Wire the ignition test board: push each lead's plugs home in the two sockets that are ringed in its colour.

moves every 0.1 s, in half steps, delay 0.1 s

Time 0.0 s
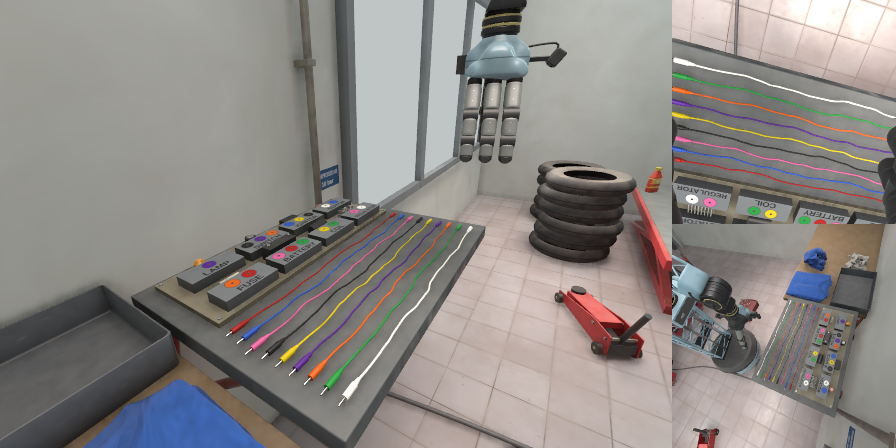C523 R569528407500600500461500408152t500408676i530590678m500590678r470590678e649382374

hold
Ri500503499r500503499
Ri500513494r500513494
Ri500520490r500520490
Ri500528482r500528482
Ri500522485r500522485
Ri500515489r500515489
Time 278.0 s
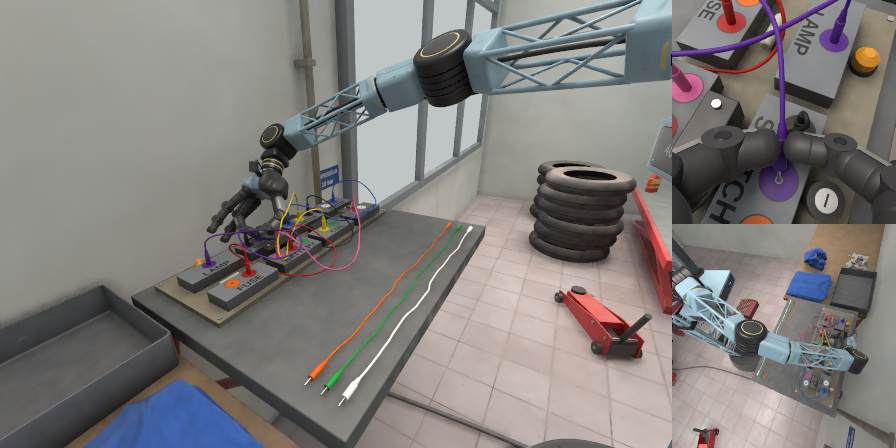C523 R444580429480567428404500526001t500485658i530595676m500510661r470595676e557495436

R503500511495502502500
R506500515492500502500
R506500517492500502500
R505500519492500502500
R504500521492500502500
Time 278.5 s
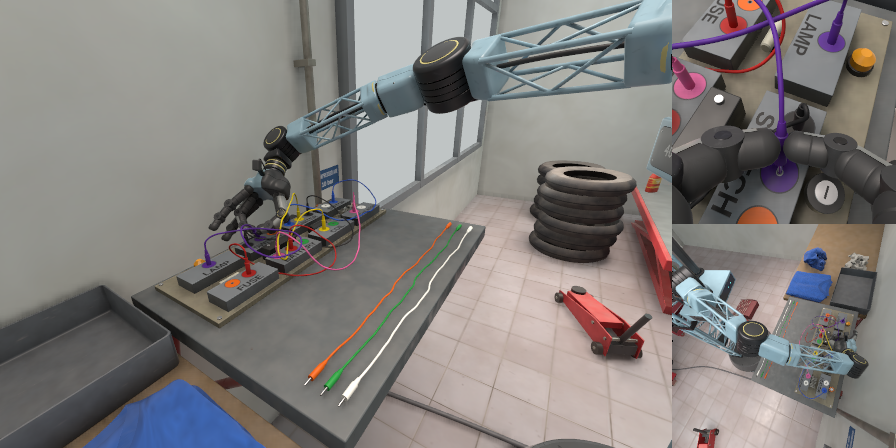C523 R444580431479563425404500527002t500485659i530595676m500510661r470595676e557499435

R506500522490500501500
R505502516490500501500
R504504514492500502500
R502504508
hold
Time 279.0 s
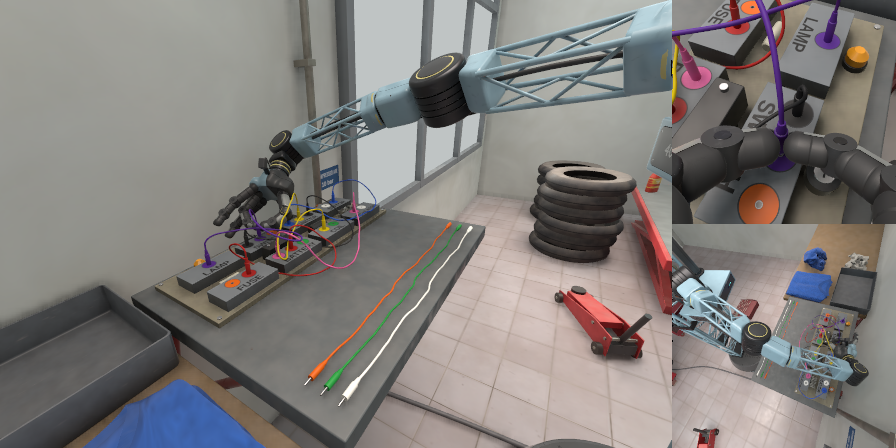C523 R445579436478556420404500527002t500485659i530595676m500510661r470595676e555506433

Rt500513491i500499500r500499500
hold
hold
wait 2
Rt500519487i500502500m500472480r500502500
R500504500t500522484m500468474
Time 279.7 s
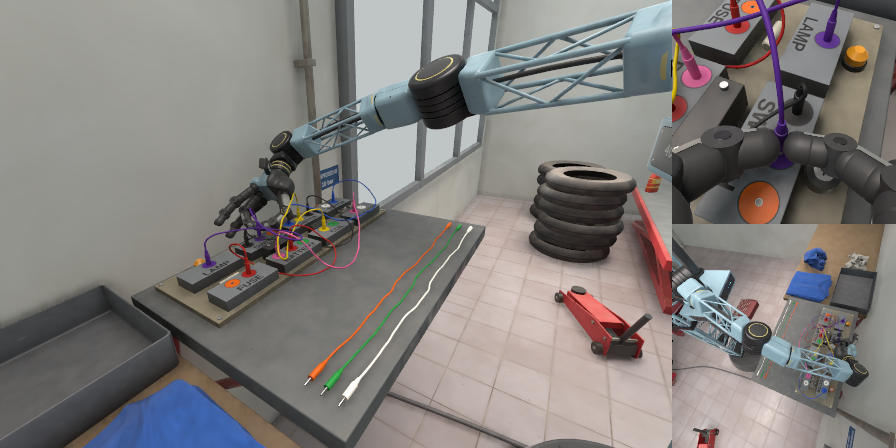C523 R445579436478556420404500527002t500485659i530594676m500510661r470594676e555506432

R500508500t500523483i500501500m500467473r500501500
R500514500i500499500r500499500
R500518500
R500520500
R500524500
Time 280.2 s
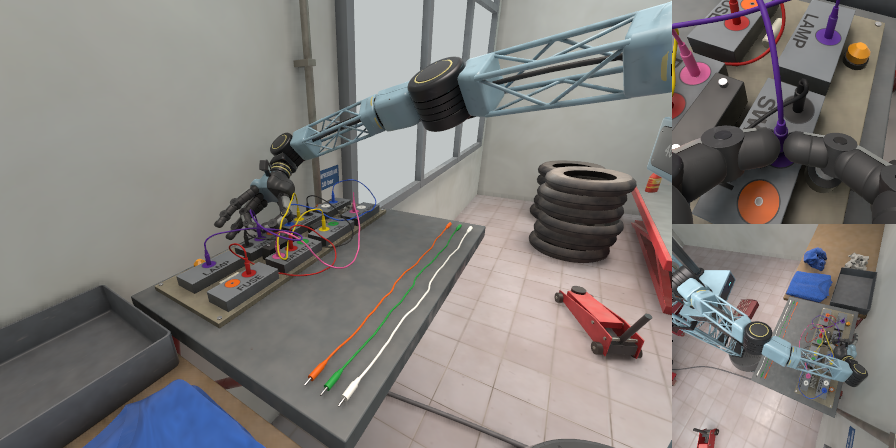C523 R446580436478556420404500527002t500485659i530595676m500510661r470595676e554508432

R498530499
R499520497
Ri500499501m500468476r500499500
hold
hold
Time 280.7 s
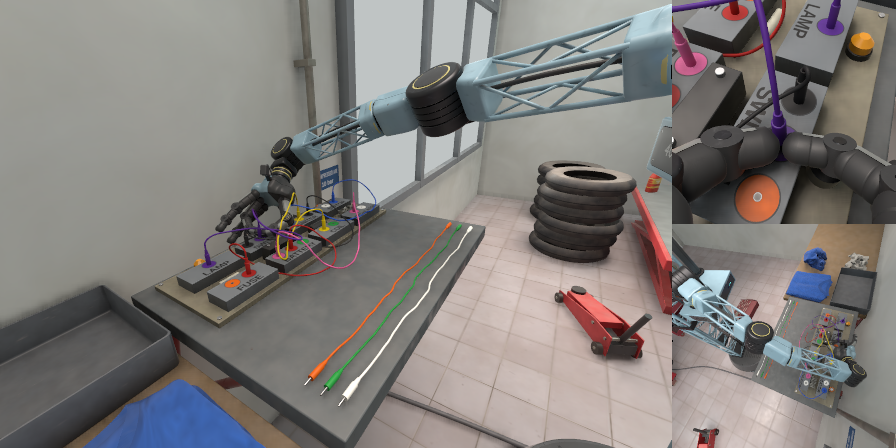C523 R446583436478556420404500527001t500485660i530595676m500509660r470594676e553510430

hold
Rt500524481
Rt500517488m500478486
Rt500504498m500494498
R499506497t500499500m500499500
R499502497m500501500
R499500497t500498500
Rm500502499
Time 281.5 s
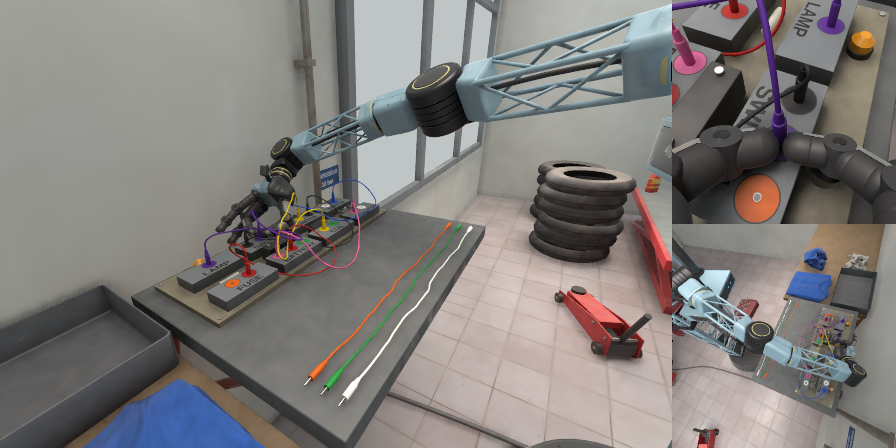C523 R446584436478556420404500527002t500484660i530594677m500510660r470594676e553510430

R499492497502500501500t500495500i500504498m500505500r500504498
R498474495511500497500t500494499i500515492m500507500r500513493
R499460490522500494500t500496498i500517491r500517491
R498460487526500494500t500499499i500516490m500504500r500521487e528410532
R500478488524500495500t500501499i500516489r500514491
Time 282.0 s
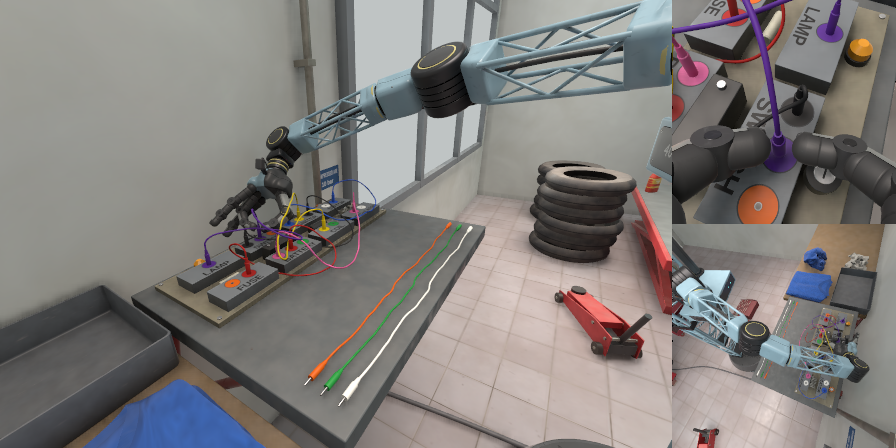C523 R445579434480564426404500527014t500479658i530608670m500516660r470607669e556501434

R500490496514500496500i500514490r500510493
Ri500510492r500507495
Ri500504496r500506496
Ri500503497r500505496
Rt500503500m500498500
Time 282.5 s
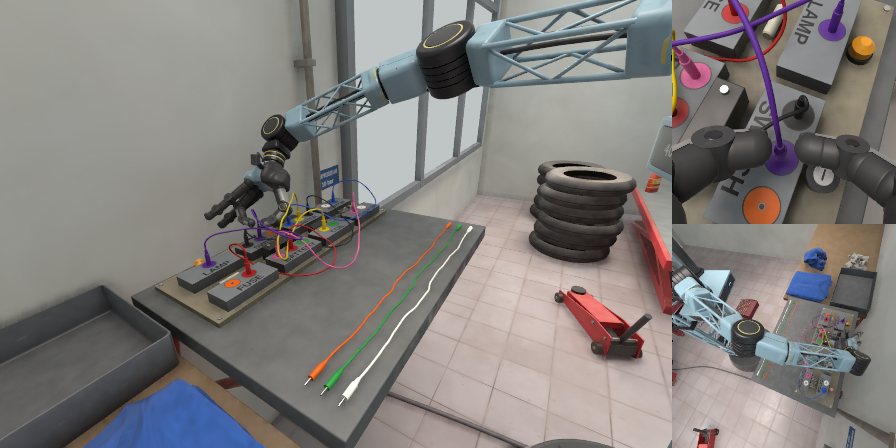C523 R445577434481571432404500527014t500480658i530621661m500517660r470623658e559491437

Rt500505500i500504496m500495500
Rr500502498
Rt500504500m500495500
Rt500504500m500495500
Rt500504500m500495500
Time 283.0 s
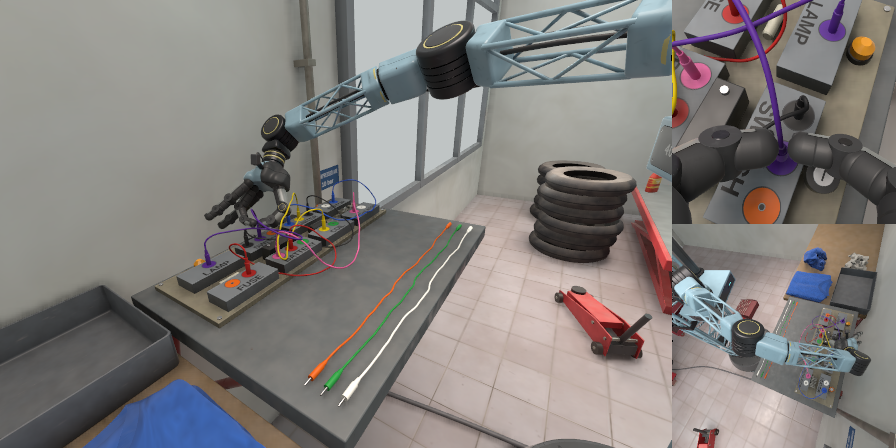C523 R445577433481570432404500527005t500484658i530620661m500512660r470621660e559492437

Rt500501500m500495500
Rt500505497i500504496m500491495r500503498
Rt500513492i500501499m500479486r500499500
Rt500521486i500497502m500469475r500495504
Rt500521485i500494504m500468474r500492506
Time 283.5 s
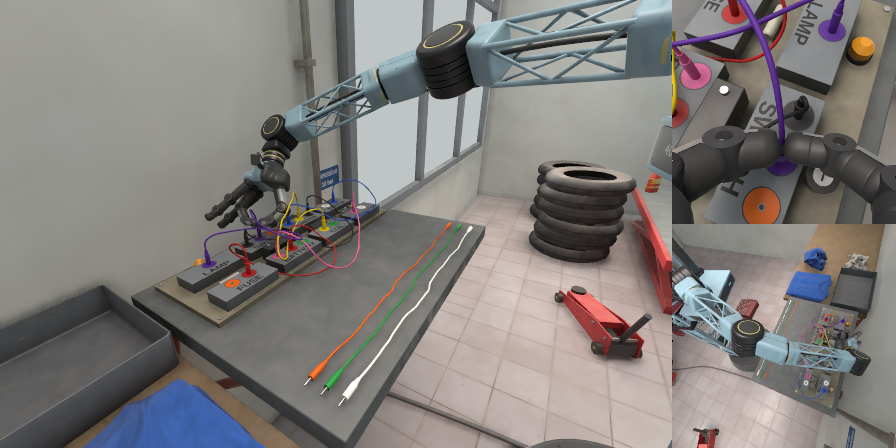C523 R445577433481570432404500527000t500486658i530618663m500509660r470621660e559491437

Rt500518488i500493505m500472479r500492506
Rt500515490i500493505m500476483r500492506
R500502500t500512492m500479486r500492505
Rt500511494m500482489r500492505
R498504499t500512492i500501499m500480487r500492505
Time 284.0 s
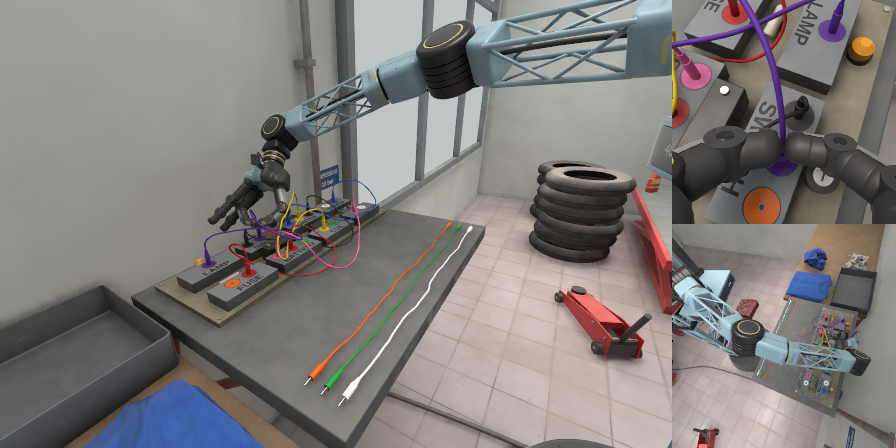C523 R445577433481570432404500527000t500487658i530605672m500510661r470609669e559491437

R499508497t500514491i500502499m500477484r500492505
R501512498t500516489m500474481r500492505
R501518498t500518488m500471479
R499524497t500520486m500468475
R500530496t500521485m500467473r500499500
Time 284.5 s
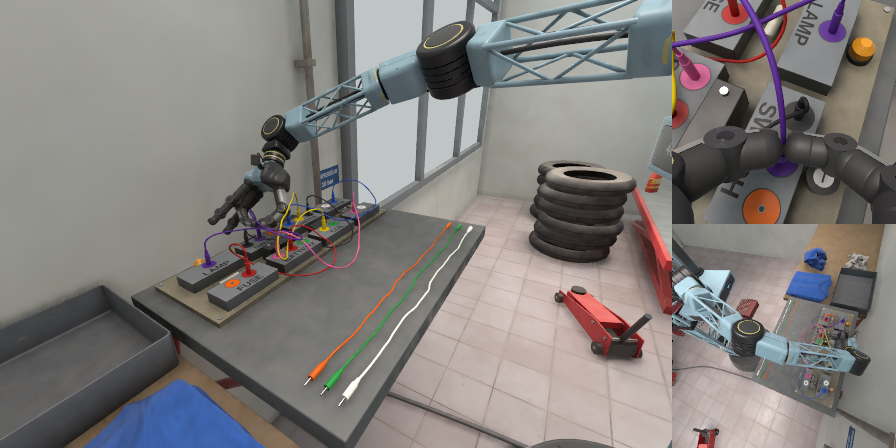C523 R445577433481570432404500527000t500487658i530605672m500509660r470599675e559492437

R500532496m500467474
R498532495
R498532495t500520487m500467475r500498501
hold
R499532497
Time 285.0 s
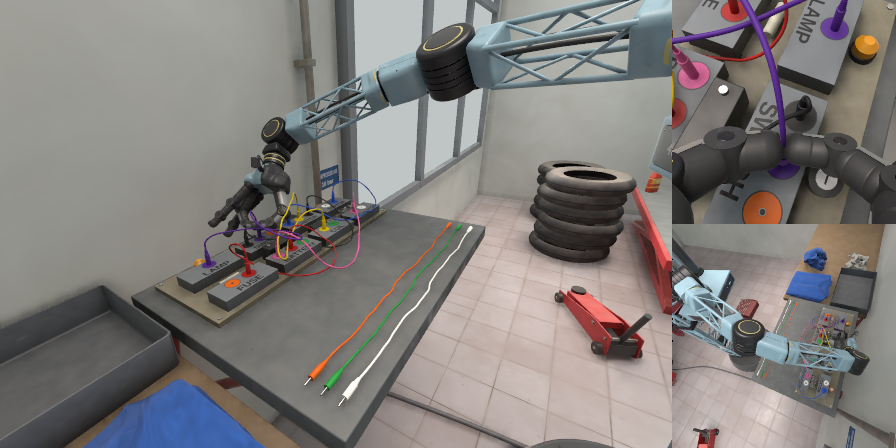C523 R445578433481570432404500527000t500487656i530605672m500509659r470597675e558493436

hold
R499530497t500519489i500503498m500469478
R499524497t500510494i500508494m500480487r500509495
R498516499t500497500i500509493m500500497r500521487
R498510499t500489503i500516487m500512501
R500504500t500488503m500515502r500516489
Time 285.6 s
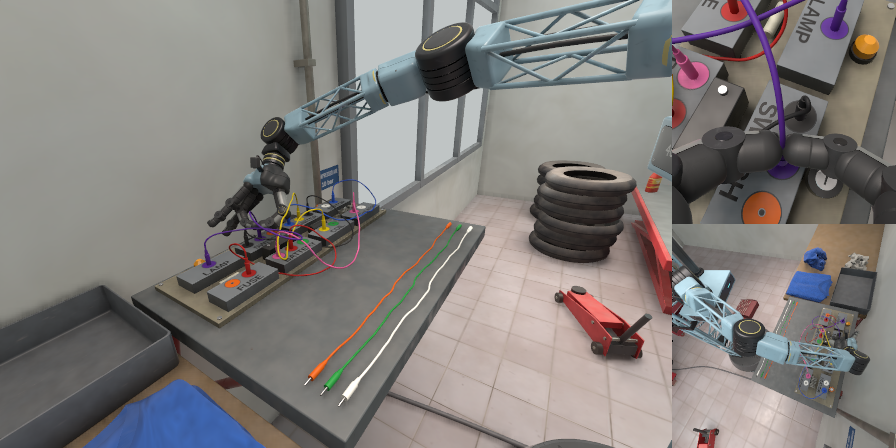C523 R445579433481571432404501527001t500486655i530608670m500510657r470608669e558493436

R501500498t500488504i500514489m500515503r500513490
Rt500494501i500509493m500506502
Rt500498500i500507494m500501501
R499496502504500500500t500501499i500505496m500498500
R502488505511500497500t500501500i500503497
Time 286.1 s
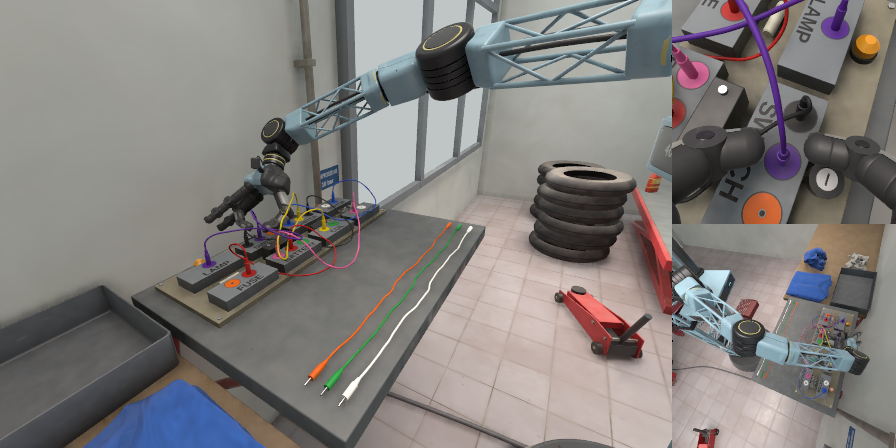C523 R445579433481571432404500527025t500475658i530622659m500523661r470625657e559492437

R502474508521500496500
R504464509530500492500i500502498
R505454512538500489500
R507450513544498488500
R513446514543492490500
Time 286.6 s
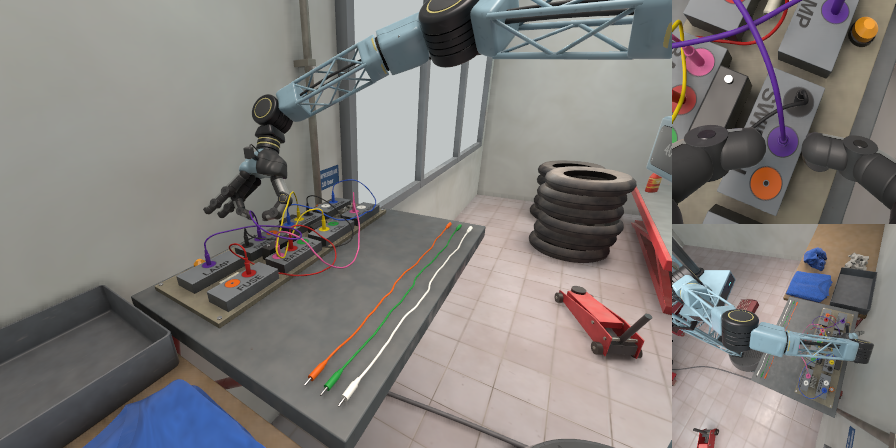C523 R446571435486586450404500527023t500475658i530623659m500522660r470625657e559476436

R532442513542480491500e504394472
R550440512538468494500
R568442511533456498500
R576452511527450501500
R584468511520446502500
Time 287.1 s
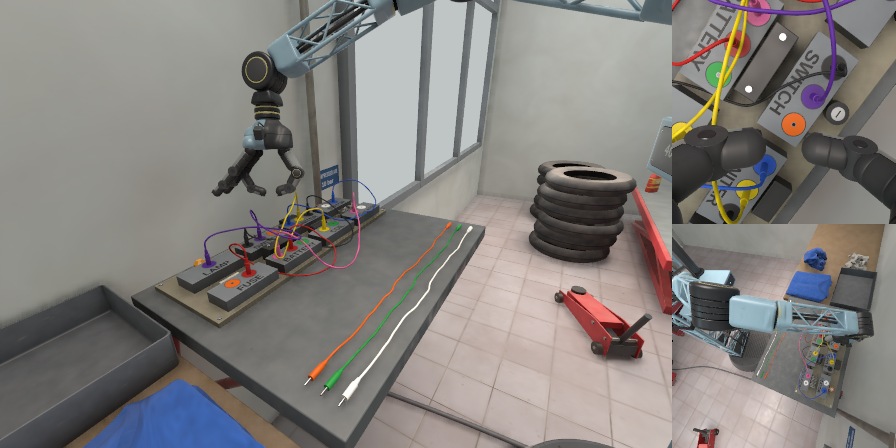C523 R458557439497598479400498502023t500475658i530623658m500522660r470625657e562448430

R587482513512444502500
R589496514505442503500
R588504515502442504500e572480531
R588508515501444503500e573490534
R591508515501444503500
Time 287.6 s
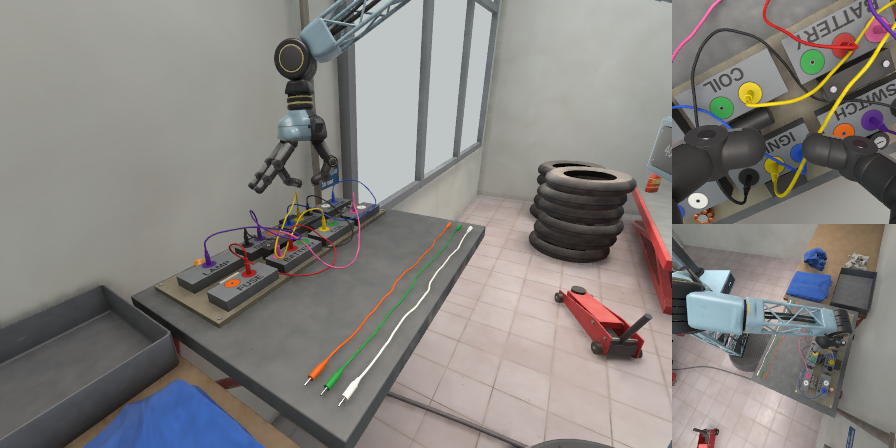C523 R480555443501599488412496453023t500475658i530623658m500522660r470625657e579434434

R591508515499444502500
R589506514499444502500
R589510514499444502500
R589510514498444503500e578498524
R591508515498444503500e578502524
